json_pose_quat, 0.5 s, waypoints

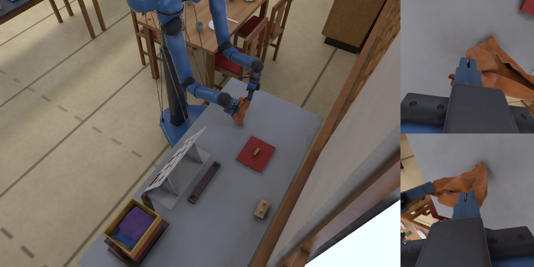R 512 -194 197, 13 53 -84, 0 -85 -53, 2. L 509 -13 139, 7 -31 -95, 12 -94 32, 2. Base. Camera 957 -1233 1531, -33 48 -82, 83 56 0
{"right": {"position": [0.512, -0.194, 0.197], "rotation": [0.275, -0.959, 0.019, -0.064], "gripper": 0.002}, "left": {"position": [0.509, -0.013, 0.139], "rotation": [0.159, 0.985, 0.065, 0.027], "gripper": 0.002}, "base": [0.000, 0.000, 0.000]}

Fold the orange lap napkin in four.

{"right": {"position": [0.513, -0.173, 0.205], "rotation": [0.275, -0.959, 0.016, -0.063], "gripper": 0.000}, "left": {"position": [0.508, 0.025, 0.162], "rotation": [0.193, 0.979, 0.052, 0.036], "gripper": 0.004}}
